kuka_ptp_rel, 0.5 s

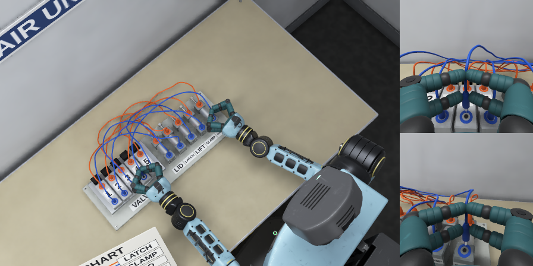R joints -13 2 -8 99 57 10 32, 554 -200 113, 100 0 1, 0 -100 1, 0, tips 19 -6 108, 19 7 109, -19 11 109, -19 -12 109. L joints -2 -7 -11 87 52 3 30, 606 108 115, 99 -14 -2, -14 -99 -3, 0, tips 19 6 109, 19 -8 109, -19 -12 108, -19 11 108. Torso joints 808. Base. Camera 124 274 1703, 24 -23 -94, -78 -62 -4

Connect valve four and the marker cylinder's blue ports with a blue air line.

R: PTP_REL {A1 2.30, A2 7.77, A3 -7.47, A4 -4.83, A5 -2.09, A6 11.74, A7 8.21}
L: PTP_REL {A1 0.74, A2 2.09, A3 -1.80, A4 -1.83, A5 0.71, A6 2.30, A7 1.60}
